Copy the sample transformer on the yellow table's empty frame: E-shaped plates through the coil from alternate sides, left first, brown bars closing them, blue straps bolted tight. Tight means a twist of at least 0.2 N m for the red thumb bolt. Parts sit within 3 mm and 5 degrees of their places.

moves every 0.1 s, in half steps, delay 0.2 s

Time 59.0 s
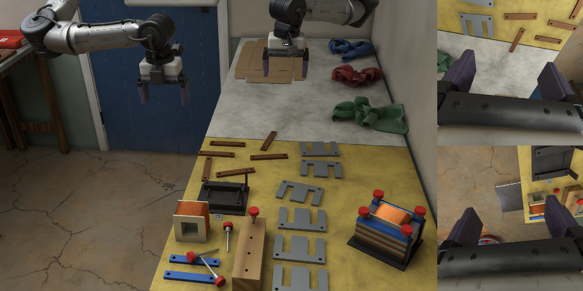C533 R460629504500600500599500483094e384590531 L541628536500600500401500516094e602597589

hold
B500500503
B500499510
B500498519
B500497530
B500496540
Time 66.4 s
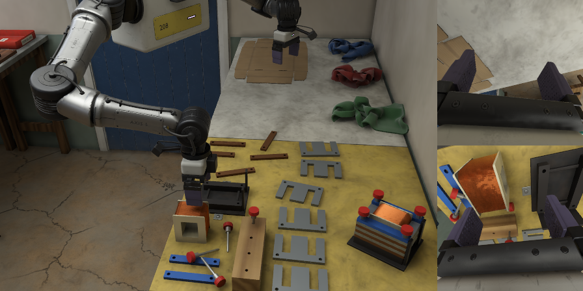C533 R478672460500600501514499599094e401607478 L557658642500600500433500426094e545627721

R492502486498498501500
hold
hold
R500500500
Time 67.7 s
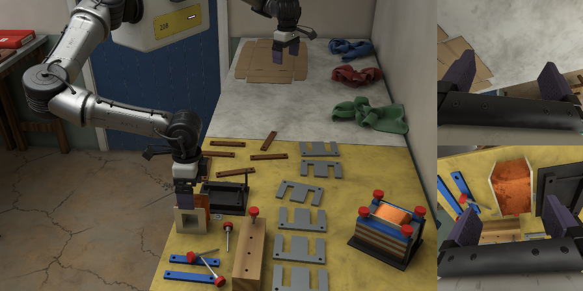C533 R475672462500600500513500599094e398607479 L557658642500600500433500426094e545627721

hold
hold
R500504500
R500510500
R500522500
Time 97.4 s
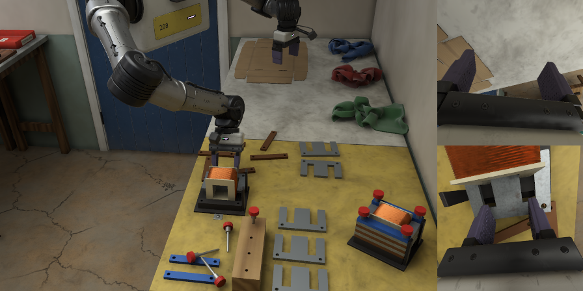C533 R498689509495595469401500516050e443603480 L557658642500600500433500426094e545627721

R504518523532500494500
R501516506516500497500
R499510492
R497504484
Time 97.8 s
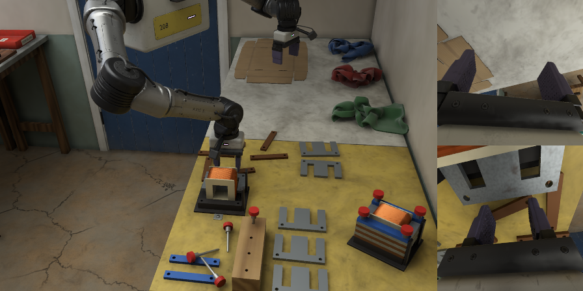C533 R499692515500600499401500516050e437606479 L557658642500600500433500426094e545627721

R496500477
R495500474
R496500471
R496500471
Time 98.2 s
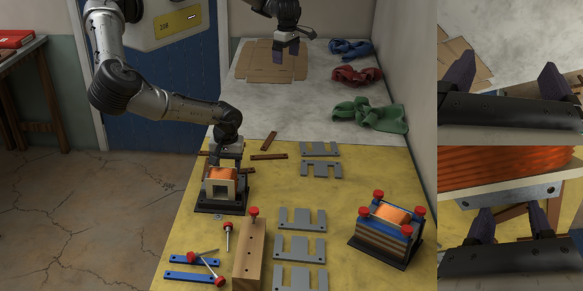C533 R498693512500600500401500517050e435606479 L557658642500600500433500426094e545627721

R496500476
R497500479
R498500486
hold
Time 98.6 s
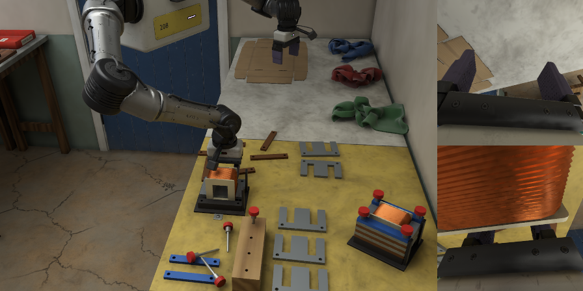C533 R497693507500600501401500517050e433605478 L557658642500600500433500426094e545627721

hold
R499500498
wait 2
R502496504
R501490508
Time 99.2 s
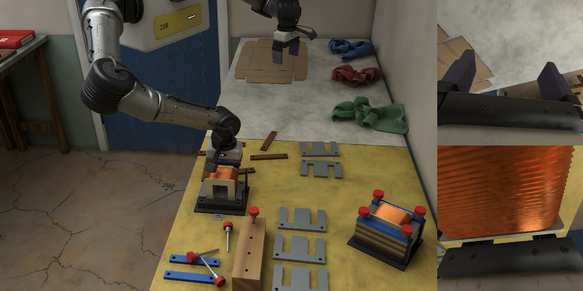C533 R497693506500600500401500517050e432605478 L557658642500600500433500426094e545627721

R501480517500504500500
R497474523500510500490e503484497
R489478534500524500500
R480486542500542500500
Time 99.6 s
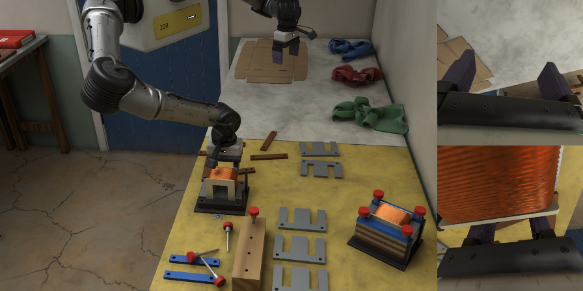C533 R497690509500600500402500520050e433604478 L557658642500600500433500426094e545627721

R467498559502564499500
R456504573504580498500
R450508584504594498500
R448508589502602499500
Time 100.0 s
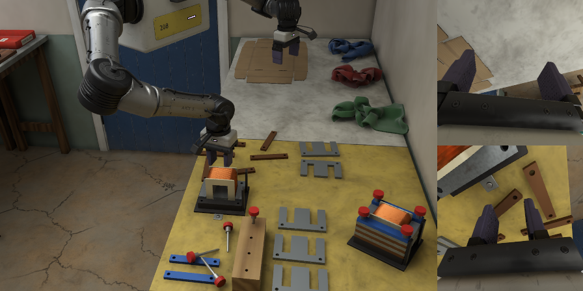C533 R491688520501600501418501558040e429607478 L557658642500600500433500426094e545627721

R447510592502604499500e481560517
R450508588501600497500e484564523
R457506574501588497500e485560524
R464506560501570497500e488552523
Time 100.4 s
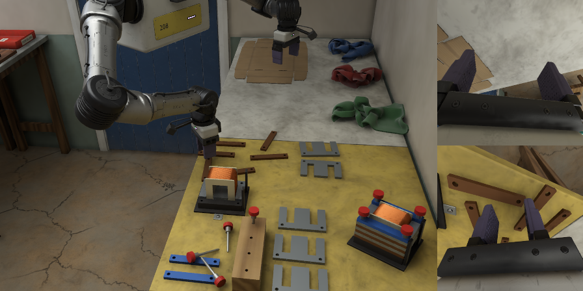C533 R480690538503600500476501597040e425620482 L557658642500600500433500426094e545627721

R476504539502548499500
R486502526502530499500
R494500511500514500500
hold
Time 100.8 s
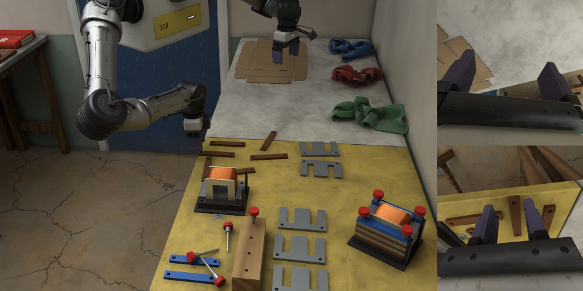C533 R475691548504600500515500599040e423628485 L557658642500600500433500426094e545627721

hold
hold
R500506500
R500512500
R501520502
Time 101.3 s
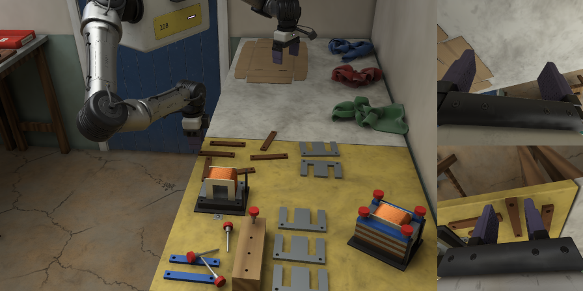C533 R475691548504600499516500599040e423629486 L557658642500600500433500426094e545627721

R501526502
R501528502
R500526500
R500518500
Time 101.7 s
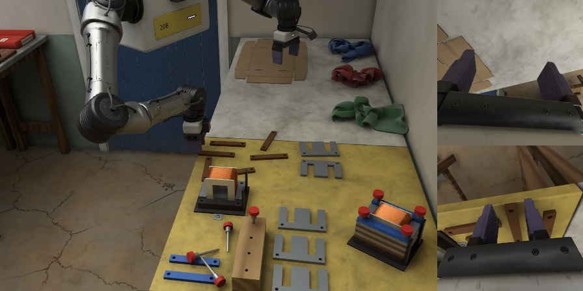C533 R475696548504600499516500599040e423631487 L557658642500600500433500426094e545627721

R500512500500502500500
R500506500
hold
hold
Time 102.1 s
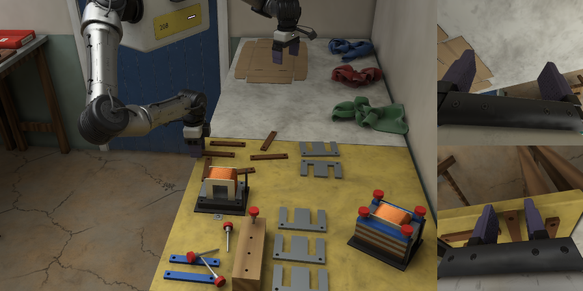C533 R475699548504600499517500599040e423632488 L557658642500600500433500426094e545627721

R500500500500500500460
hold
R500500500
hold
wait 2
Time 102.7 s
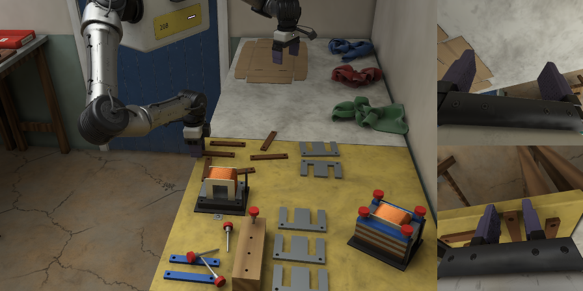C533 R475699548504600499517500599026e423632488 L557658642500600500433500426094e545627721

hold
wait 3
R499494498
R500484496
R501470488
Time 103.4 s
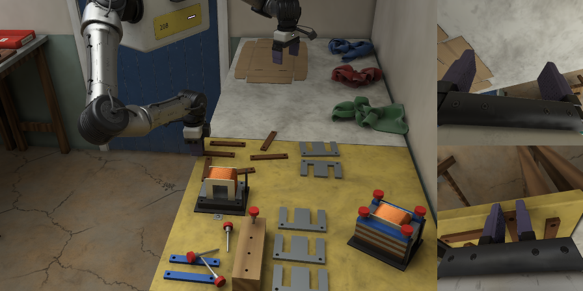C533 R475699548504600499517500599019e423632488 L557658642500600500433500426094e545627721

R502456479
R500444467
R501434458e481446471
R501428449
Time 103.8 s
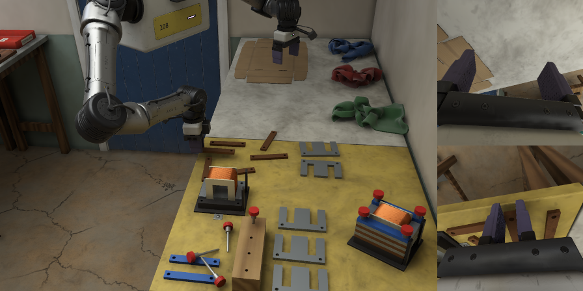C533 R475692545504600499517500599019e421627485 L557658642500600500433500426094e545627721

R502428446501500502500
R502428446
R500432443
R502444431
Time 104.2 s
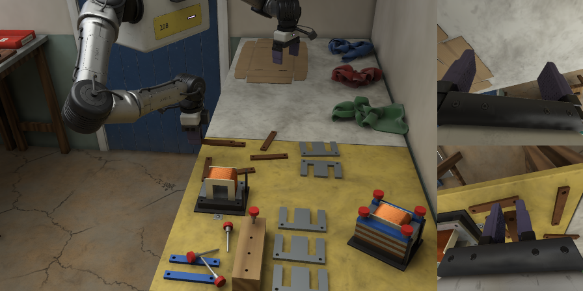C533 R475678535503600500517500599019e415615479 L557658642500600500433500426094e545627721

R501458420
R502476407
R502488394498500501500
R502496387e458468499
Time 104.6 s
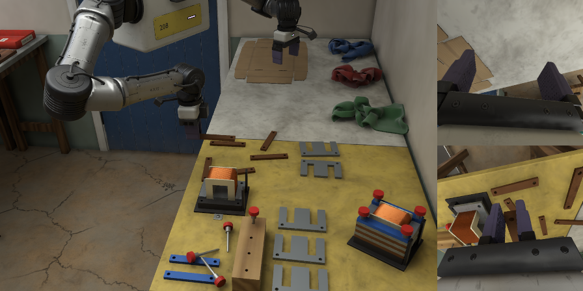C533 R475667520503600500517499599019e405605477 L557658642500600500433500426094e545627721

R503498385500500500500e465472500
R503500386500500500500e474480501
R501506392e487488501
R503518409498500501500
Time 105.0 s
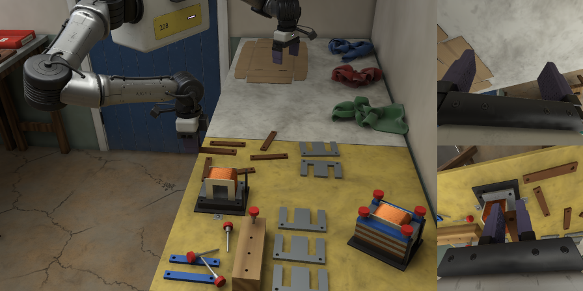C533 R475666497502600500517499599019e398599477 L557658642500600500433500426094e545627721

R501534429
R501556458
R500572480
R500576496500498500500
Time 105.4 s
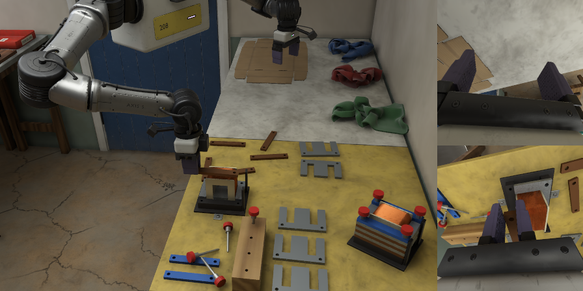C533 R476671480501600500517500599019e398601477 L557658642500600500433500426094e545627721

R502568499
R502550499
R500532500
hold
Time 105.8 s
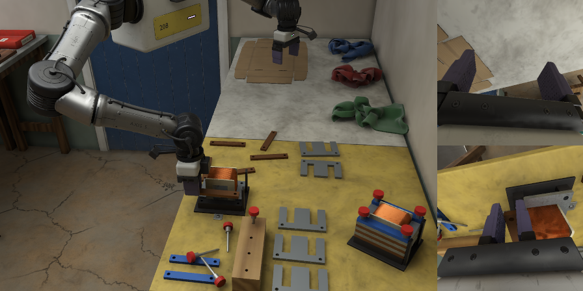C533 R476686478500600500516500599019e401607478 L557658642500600500433500426094e545627721

hold
R500498500
hold
hold
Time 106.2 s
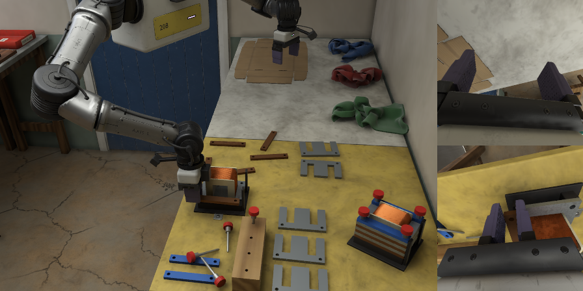C533 R476689478501600500516500599019e402608478 L557658642500600500433500426094e545627721

R501502502
R502504505
R506508508
R508510512
R508510512
R507506510
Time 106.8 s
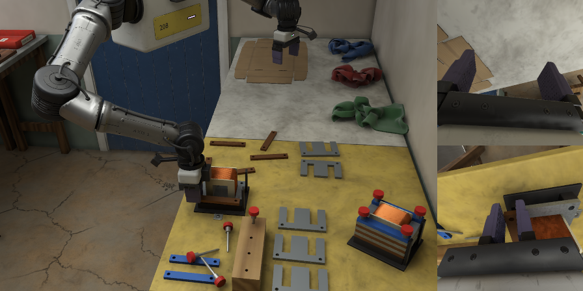C533 R476690479501600500516500599019e403609478 L557658642500600500433500426094e545627721

R505504506
R503502503
hold
R503500501500500500510
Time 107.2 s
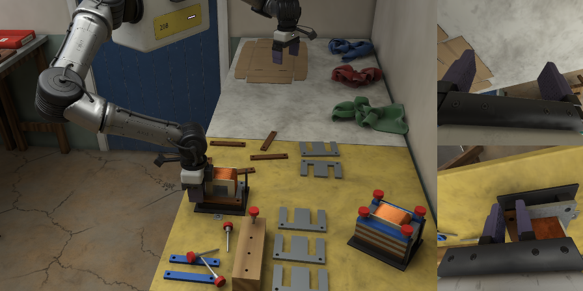C533 R478692481501600500516500599019e404610478 L557658642500600500433500426094e545627721

R501500502500500500509
hold
hold
hold
R499500498
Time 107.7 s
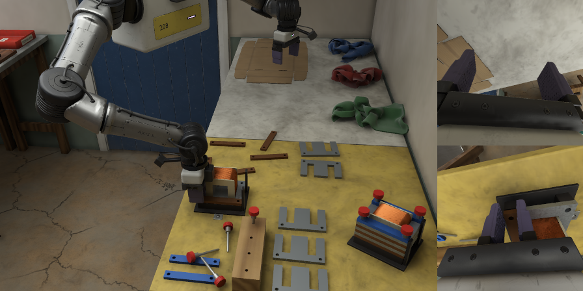C533 R478692482501600500516500599029e404610478 L557658642500600500433500426094e545627721

hold
hold
hold
R496496502
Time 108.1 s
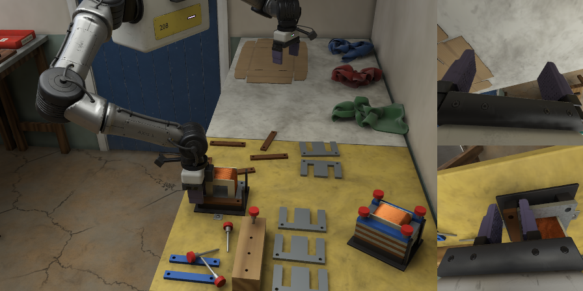C533 R478692481501600500516500599028e404610478 L557658642500600500433500426094e545627721

R492490501
R484482503
R479474503
R479464503e477474497
R486454502
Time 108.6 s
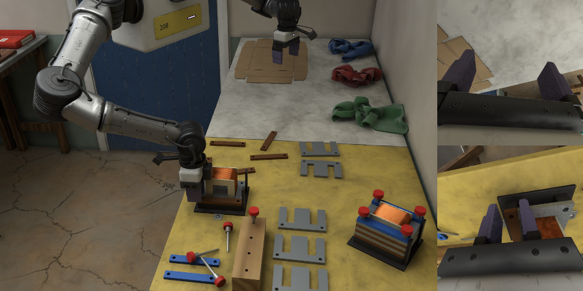C533 R476689482501600500516500599028e401608478 L557658642500600500433500426094e545627721

R494444501
R498436501
R498438501
R500444500
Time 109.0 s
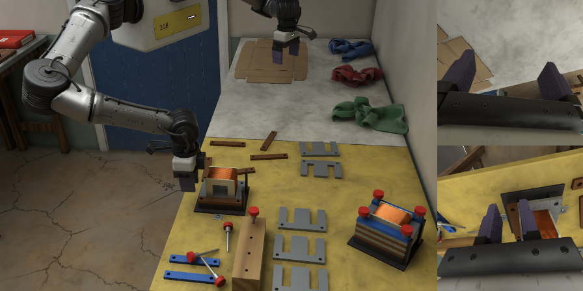C533 R473679482501600500516500599028e396602478 L557658642500600500433500426094e545627721

R500462500
R500474500
R500488500
hold
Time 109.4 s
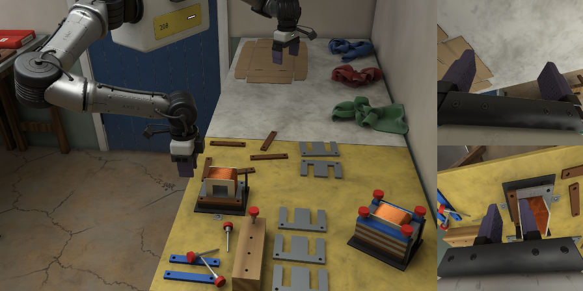C533 R473669482501600500516500599028e394599478 L557658642500600500433500426094e545627721

hold
B500500501
B501501509
B503502523
B506504540
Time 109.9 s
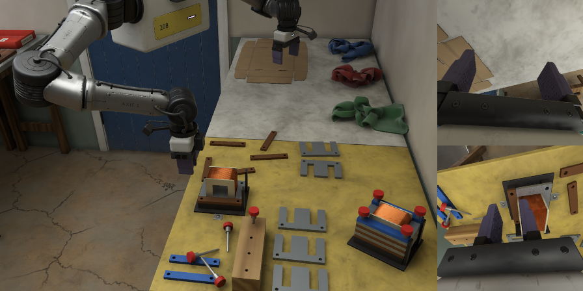C533 R473668482501600500516500599028e395599477 L557658642500600500433500426094e544627722

B508505555
B509505565
B510505571
B511505571
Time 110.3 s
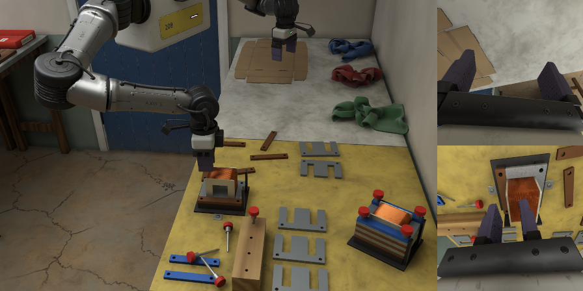C533 R493668486501600500503500600028e420599471 L556658655500600500443500418094e531627734

B511504568
B509503559
B507502546
B504501530
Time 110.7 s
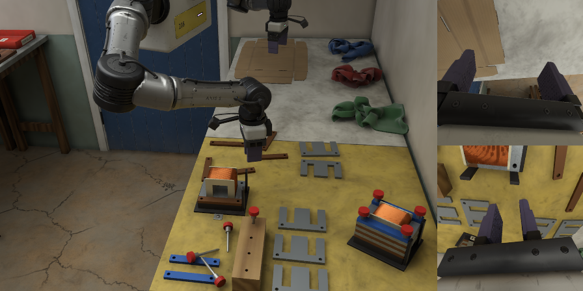C533 R523668497501600500483500599028e453599467 L551658674500600500460500408094e512627747

B502501513
hold
hold
hold
